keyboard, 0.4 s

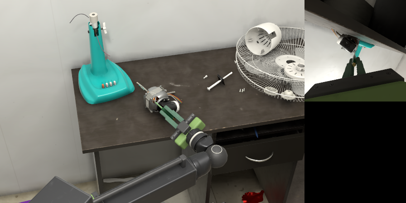R 32 1231 1260, -61 -1 80, -68 53 -51, 11. Camera 1314, -1 68 73, 100 1 0

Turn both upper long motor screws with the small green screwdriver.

> a2 w3 x11
